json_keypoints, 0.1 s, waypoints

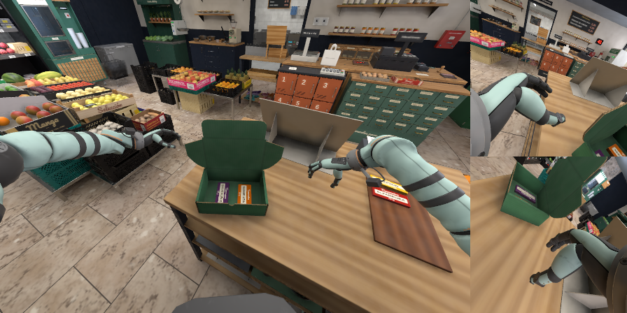R 459 -334 985, 0 1 -100, 66 76 1, 62, tips 13 2 104, 18 77 105, 3 77 105. L 648 203 1035, -9 -90 -42, -99 10 0, 48, tips 13 -9 105, 18 -70 105, 4 -69 105. Base. Camera 125 -6 1417, 74 -5 -67, -6 -100 0
{"right": {"points": [458.9, -335.0, 1105.2, 432.2, -364.7, 984.8, 486.0, -302.7, 985.6], "thumb": [12.6, 1.9, 104.4], "index": [17.8, 76.6, 105.4], "middle": [3.4, 76.7, 104.9]}, "left": {"points": [659.5, 311.0, 1085.4, 614.6, 206.3, 1034.6, 682.2, 199.3, 1034.8], "thumb": [12.8, -8.9, 104.7], "index": [18.0, -69.5, 105.3], "middle": [3.8, -69.3, 105.3]}, "base": [0.0, 0.0, 0.000]}

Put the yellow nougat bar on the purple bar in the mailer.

{"right": {"points": [463.8, -369.2, 1103.3, 432.8, -395.7, 983.2, 495.4, -342.1, 983.5], "thumb": [12.7, 1.6, 104.4], "index": [17.8, 76.4, 105.4], "middle": [3.4, 76.5, 104.9]}, "left": {"points": [659.6, 311.1, 1085.3, 615.0, 206.4, 1034.4, 682.2, 199.5, 1034.6], "thumb": [12.9, -9.3, 104.7], "index": [18.0, -69.7, 105.3], "middle": [3.8, -69.4, 105.4]}, "base": [-0.2, 0.8, -0.001]}
